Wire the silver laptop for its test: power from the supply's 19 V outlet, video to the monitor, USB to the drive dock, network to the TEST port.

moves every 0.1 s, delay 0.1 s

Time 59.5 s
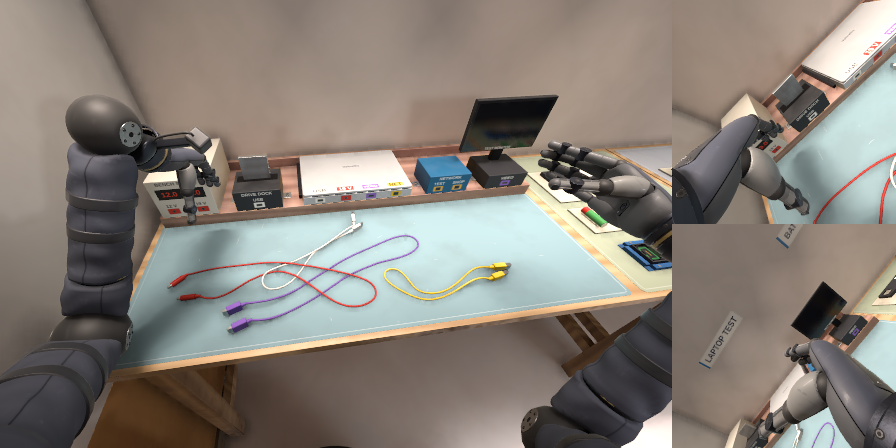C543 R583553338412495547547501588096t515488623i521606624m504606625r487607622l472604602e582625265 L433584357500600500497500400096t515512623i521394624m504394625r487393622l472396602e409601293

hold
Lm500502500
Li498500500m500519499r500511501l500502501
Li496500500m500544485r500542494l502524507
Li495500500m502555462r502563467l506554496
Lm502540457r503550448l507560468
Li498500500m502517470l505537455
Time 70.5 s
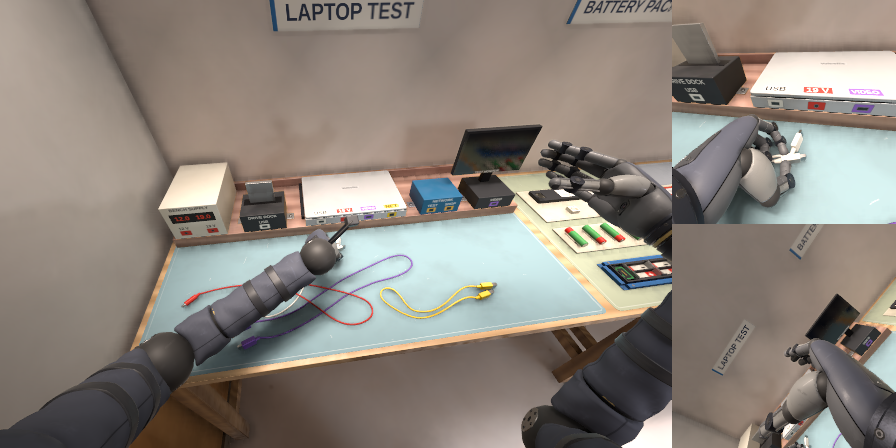C544 R583553338412495547547502588096t515488623i521606624m504606625r487607622l472604602e582625265 L497644374543585530557500418001t517467607i521446608m506455563r490458556l478458551e430615289

L466500498500505500500e465494491
L466500498500505500500
L466500497500505500500
L468500494500505500500
L473500489500505500500
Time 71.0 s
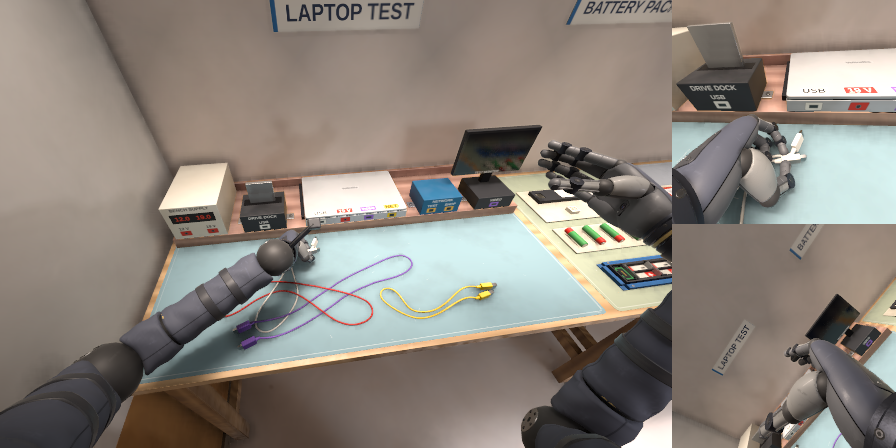C544 R583553338412495547547501588096t515488623i521606624m504606625r487607622l472604602e582625265 L479644373545585526550500413001t517467608i521446608m506455563r490457556l478458551e412612284

L481500486500504500500
L499500500500500500500
hold
hold
hold
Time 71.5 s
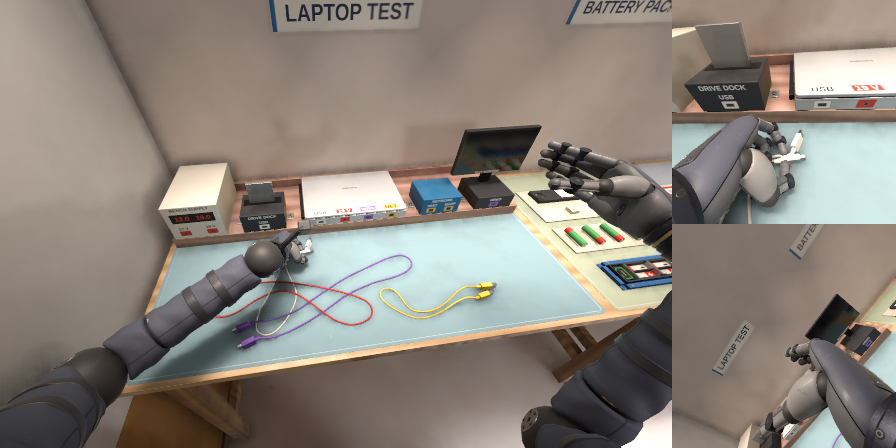C544 R583553338412495547547502588096t515488623i521606624m504606625r487607622l472604602e581625265 L477644371546585525548500412001t517467608i521446608m506455563r490457556l478458551e408612281

hold
hold
hold
hold
hold
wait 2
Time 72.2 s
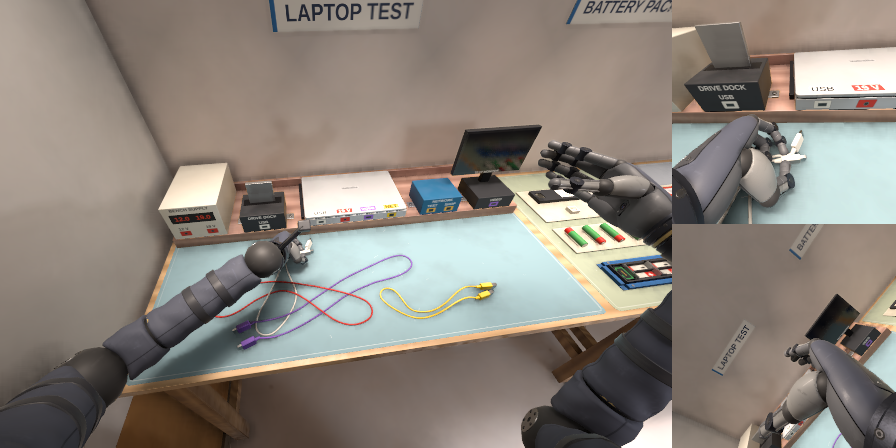C544 R583553338412495547547502588096t515488623i521606624m504606625r487607622l472604602e581625265 L477644371546585525548500412001t517467608i521446608m506455563r490457556l478458551e407612281

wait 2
L498500500t501495497i499504497m500500503r500501502l500501501
Lt501502499i498494499m500500506r500502507l501501503
Lt500507498i497487499m500501510r500501506l501502508
Lt500508499i497486500r500501504l500501505
L499499499t500507500i497489500m500500505r500500502
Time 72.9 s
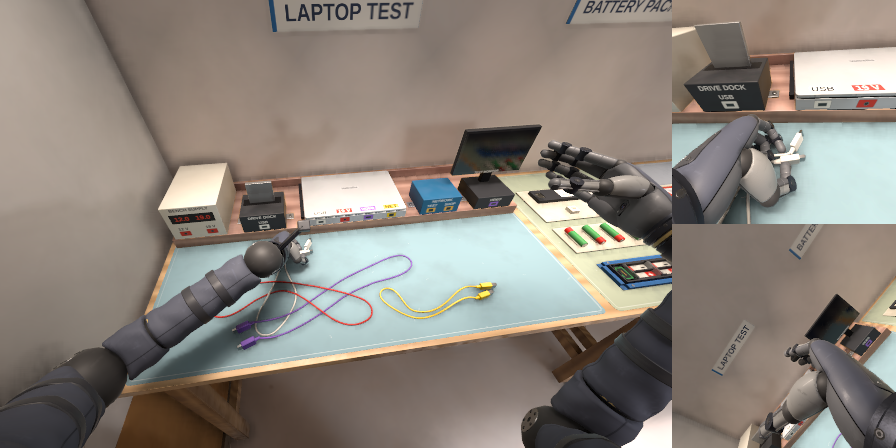C544 R583553338412495547547502588096t515488623i521606624m504606625r487607622l472604602e581625265 L476644371546585525548500412009t517471606i519437607m506456571r490459562l479460556e407612281

L499495499t500502500i499496500m500500502r500500502l500500502
L499490500r500500502l501501503
L498482500500499500500i500501500r500500502
L498476500501498499500i500501500
L497471500503495497500r500501501
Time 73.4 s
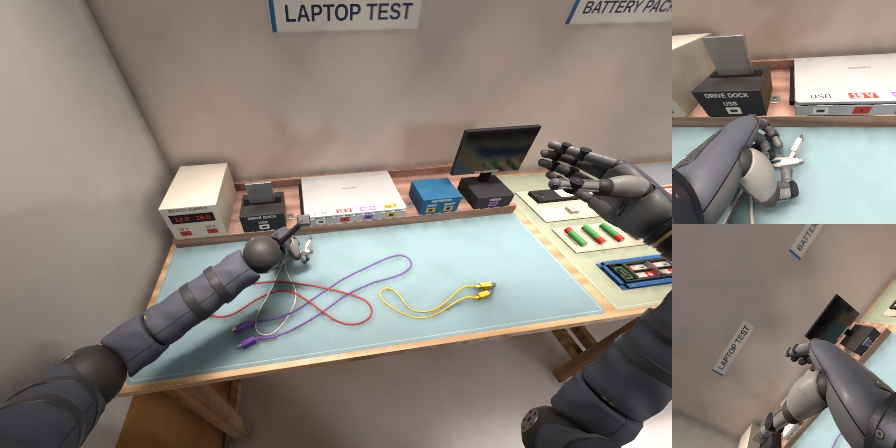C543 R583553338412495547547502588096t515488623i521606624m504606625r487607622l472604602e581625266 L476639371546585526549500413016t517475606i517431608m506456574r490459565l479461560e407611282

L497470498505491496500r500501501
L500474488507488494500e502506494
L503478475508486493500
L505482463508485492500
L507485456509485491500
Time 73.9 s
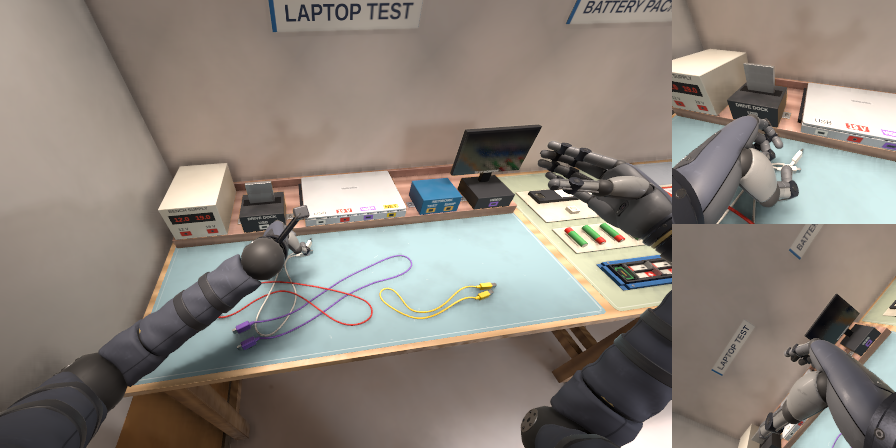C544 R583553338412495547547502588096t515488623i521606624m504606625r487607622l472604602e581625265 L477625364547577544565504424016t517474606i517431608m506456574r490460566l479461560e408613280

L510487452509485492500e513522476
L511489452509485493500e516521477
L510490456508486493500e518519479
L508492462506488494500e518516481
L506495471504492495500e514511486
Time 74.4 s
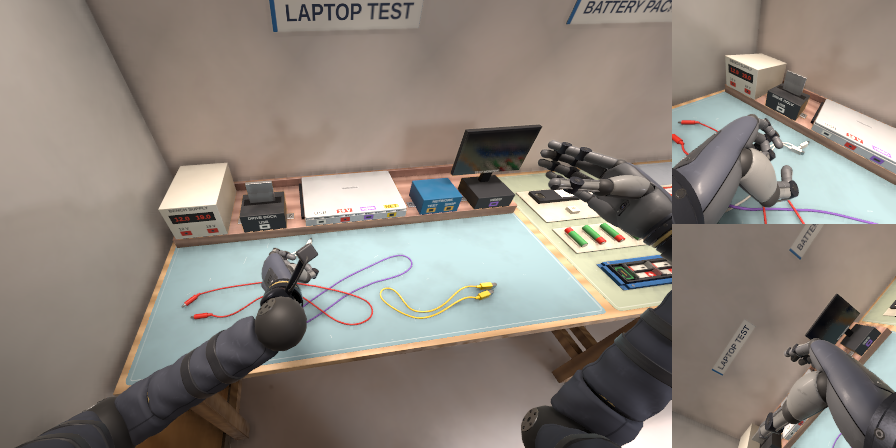C543 R583553338412495547547502588096t515488623i521606624m504606625r487607622l472604602e581625265 L482618342542562566583504444016t517474606i517431608m506456574r490460566l479461560e415624268

L505497480503495497500
L503498490502497499500
hold
hold
hold
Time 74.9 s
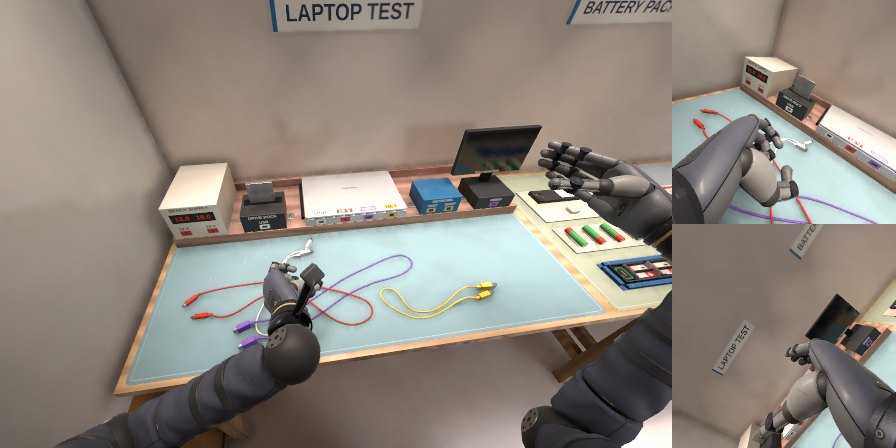C544 R583553338412495547547501588096t515488623i521606624m504606625r487607622l472604602e582625265 L483616335539558572587503450016t517474606i517431608m506456574r490460566l479461560e420627263

hold
Le508507486
Le518514473
Le524515467
L500500499e526513467
Le528511467
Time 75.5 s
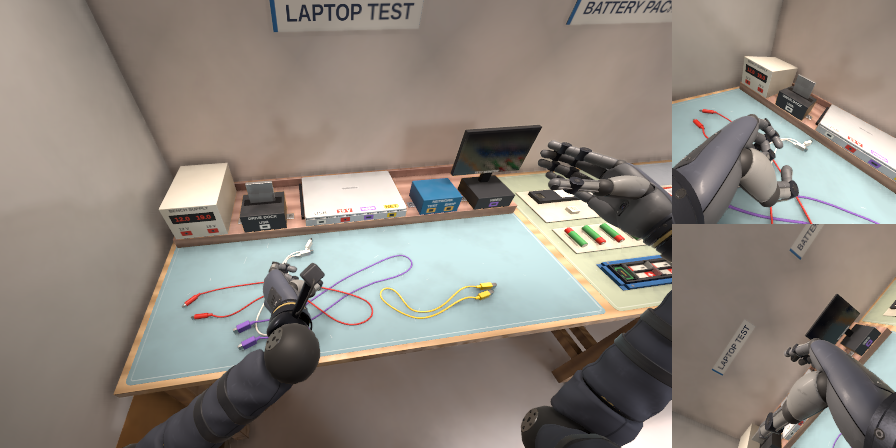C543 R583553338412495547547501588096t515488623i521606624m504606625r487607622l472604602e581625265 L483617335539558571587503450016t517474606i517431608m506456574r490460566l479461560e426632254

Le521508475
hold
hold
hold
B499500504
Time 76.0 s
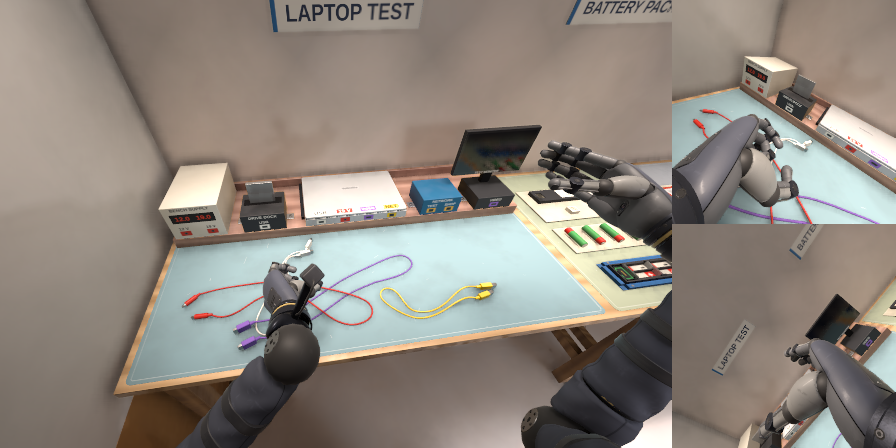C543 R583553338412495547547502588096t515488623i521606624m504606625r487607622l472604602e582625265 L483617335539558572587503450016t517474606i517431608m506456574r490460566l479461560e435635245

B497500513
B494500526
R498499500 L498500499 B491500539
B488499550
B486499560
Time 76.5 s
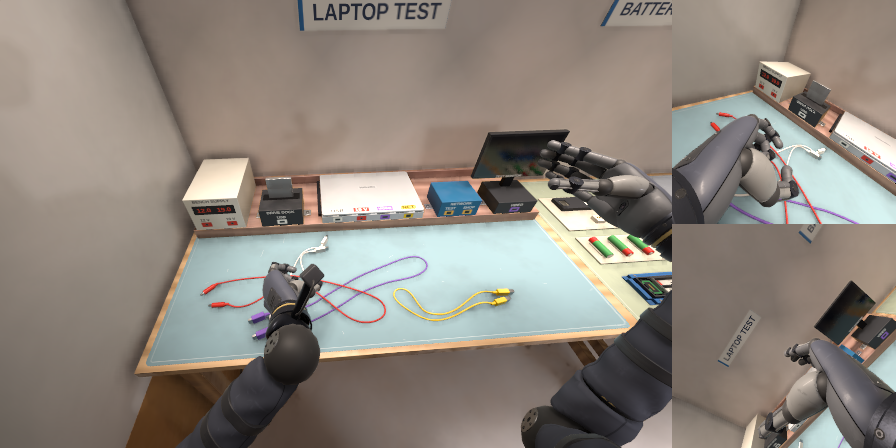C544 R583553338412495547547502588096t515488623i521606624m504606625r487607622l472604602e582625264 L483617334539558572587503450016t517474606i517431608m506456574r490460566l479461560e435635246

R499500500 B484499567
R499500500 B483499572
B482499576
L499499500 B482499578
B482499579
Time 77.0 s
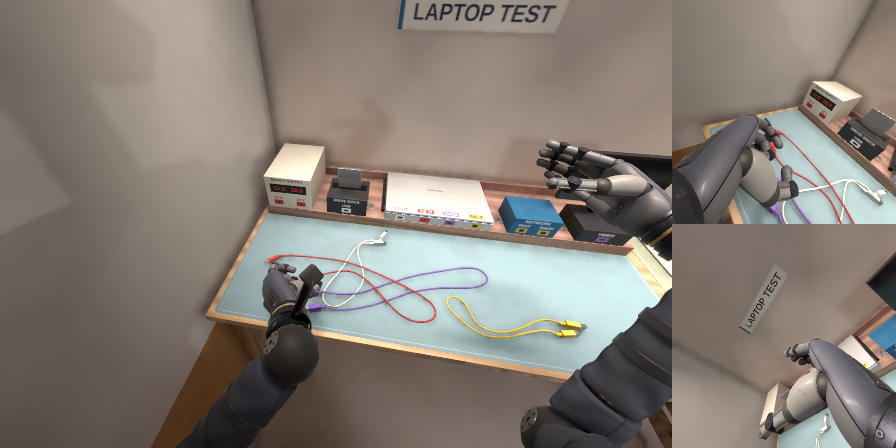C544 R582553339412495547547501588096t515488623i521606624m504606625r487607622l472604602e583625264 L483617334539558572587503450016t517474606i517431608m506456574r490460566l479461560e435635247

B482499577
B483499572
B485499565
B487499557
L501501500 B489499547
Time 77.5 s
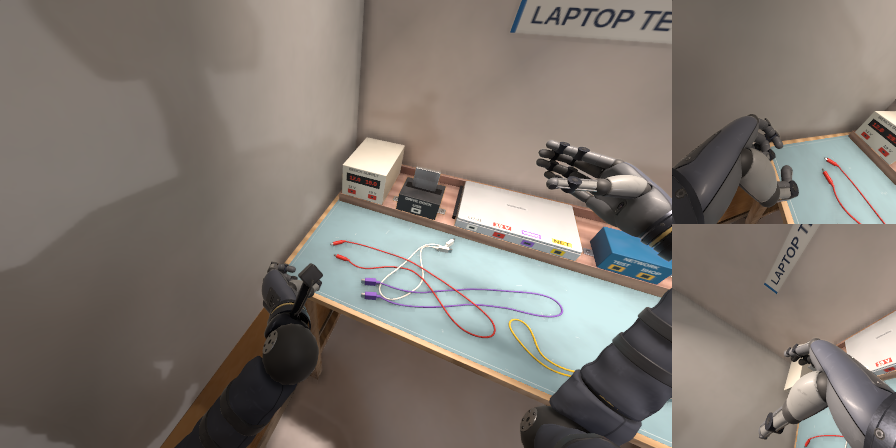C543 R582553339412495547547501588096t515488623i521606624m504606625r487607622l472604602e583625264 L483616335539558572587503450016t517474606i517431608m506456574r490460566l479461560e435635247

R501500500 B491499536
L501500500 B494499524
R502500499 B497500512
L502500501
hold
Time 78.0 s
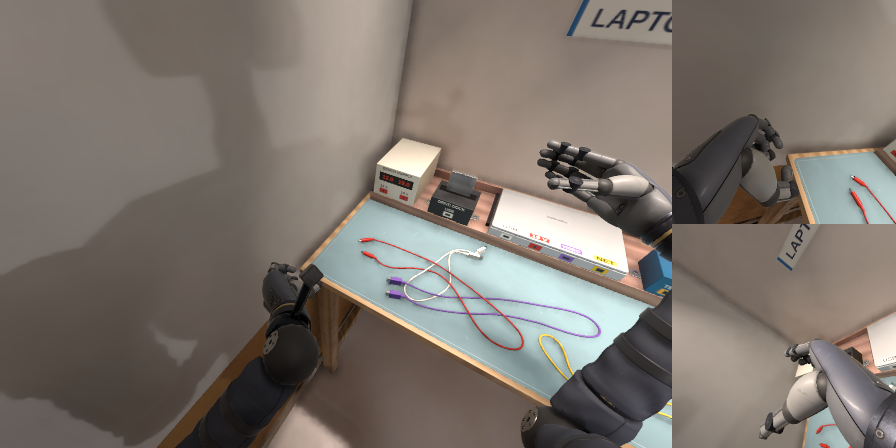C543 R583553338412495547547501588096t515488623i521606624m504606625r487607622l472604602e582625265 L483617335539558572587503450016t517474606i517431608m506456574r490460566l479461560e434635245

hold
hold
hold
Rm500497500
Ri498500500m500480498r500487501l500497502
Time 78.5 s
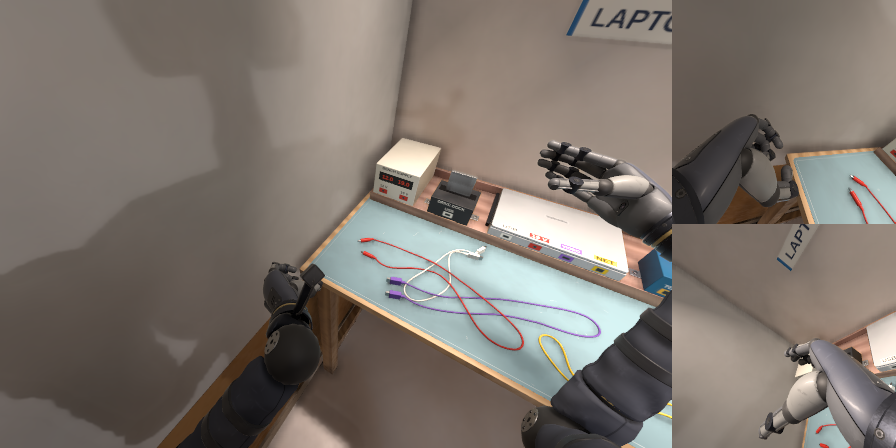C543 R583553338412495547547501588096t515488623i521606624m504606625r487607622l472604602e582625265 L483617335539558572587503450016t517474606i517431608m506456574r490460566l479461560e435635245

Ri496500500m501453483r500460494l502476507
Ri495500500m502445459r502440468l506444494
Rm502462455r503451451l507440465
Ri498500500m501486468r503477455l504464454
Rl501492468
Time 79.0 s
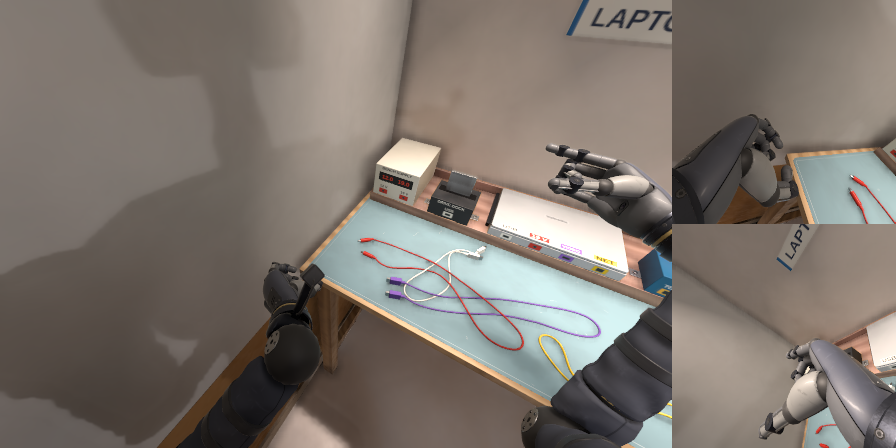C543 R583553338412495547547501588072t515488623i516604624m506545582r490541582l478540583e582625265 L483617335539558572587503450016t517474606i517431608m506456574r490460566l479461560e435635245

Rl500501486
Rt500501500i500498500r500500497
R497503501499500499500t500510501i500490501l501500497
R494508503498500497500t500514501i500487501
R489514506497500494500t500514499i500485494
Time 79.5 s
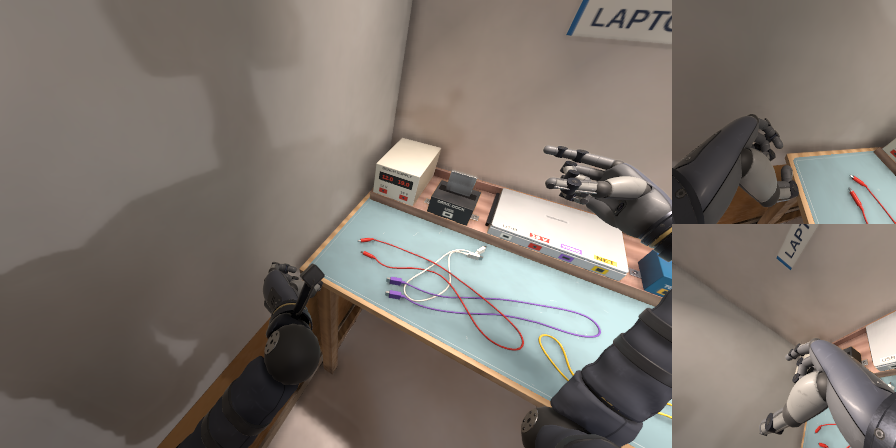C543 R582554339412496547547502588062t515494624i515598625m506544574r490540567l479539560e581625265 L483617335539558572587503450016t517474606i517431608m506456574r490460566l479461560e435635245

R484519508495501491500t500512493i500486487
R478526510494501488500t500513485i500487484
R474532512492500486500t501510485i501490489e495505492
R471536515491500485500t501511489i501490495e493505494
R469537516491501484500t501511495i501491499e494504494
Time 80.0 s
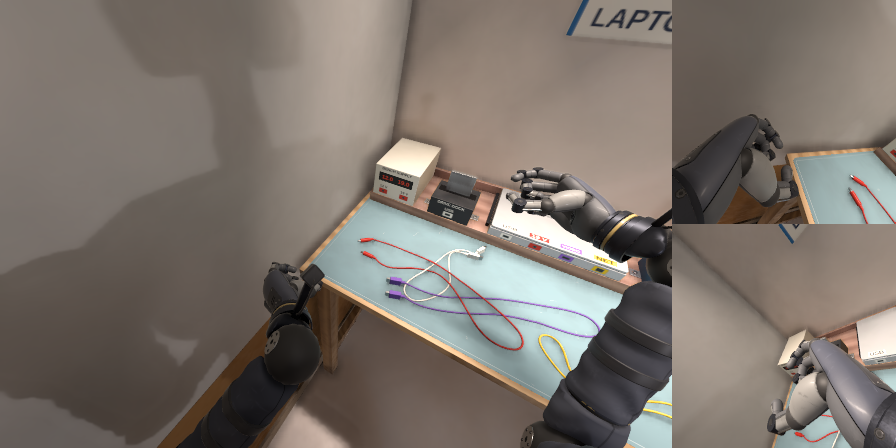C543 R571568344414519547548502588030t516515609i516575608m506544574r490540566l479539560e580627261 L483617335539558572587503450016t517474606i517431608m506456574r490460566l479461560e435635245

R468538516491501484500t501509498i501495500e495504495
R468538515491501484500t500502500i500496500e495503498
R468538516491501484500i500497500e494502501
R468539516491501483500t500499500e498499502
R468539516491501483500t500503500e506496504
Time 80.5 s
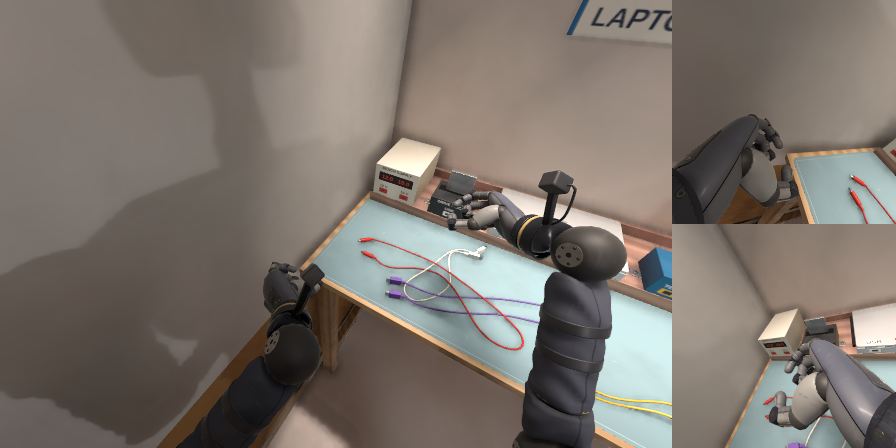C543 R555590353425550543550502587017t517523607i517567608m506544574r490540566l479539560e577629259 L483616335539558572587503450016t517474606i517431608m506456574r490460566l479461560e435635245

R468539516491501484500
R470537516491501486500t500504499i501495498m500500499r500500499l500500499
R470533515492500487500t500501500i500499500m501500500l500501500e511490516
R470532514493500487500t501504498i501496498m500500499r500501499l500500499e545472523
R473536513493501487500t501500500i500502500m500500501r500501500l500500501e558456533
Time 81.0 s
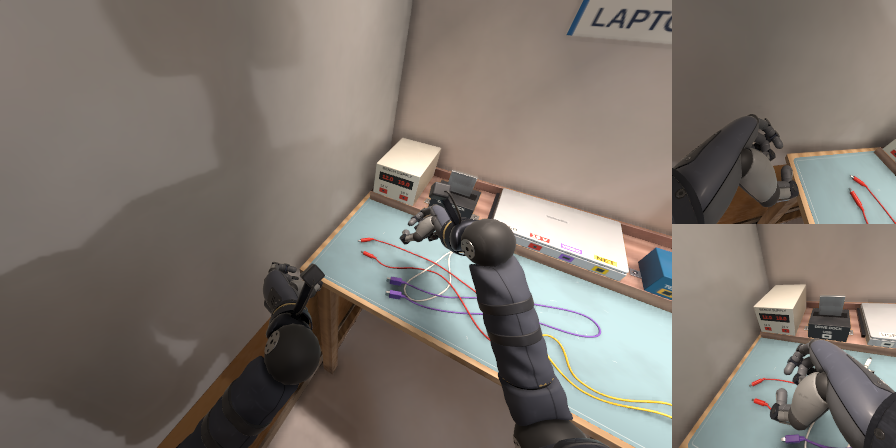C544 R539610360443575533551501586012t517527606i518565607m506543574r490540566l479539559e579626264 L484617335539558572587503450016t517474606i517431608m506456574r490460566l479461560e435635245

R478540512493501488500r500500501e544453538
R481538511494501489500t500499501e522461535
R483533510495500491500e506471529
R487528507496500493500l500500499e500480521
R492523504497500496500e498488515
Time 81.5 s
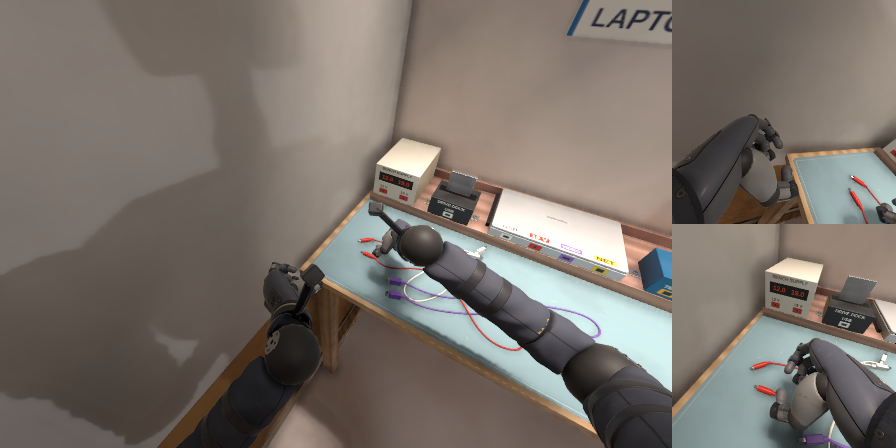C544 R528630366460588525552499585012t518528606i518566607m506543574r490540566l479539560e596606281 L483617335539558572587503450016t517474606i517431608m506456574r490460566l479461560e435635245

R496517502498500498500e498493509
R498511501499500498500e499496505
R499504500499500499500
hold
R500500500
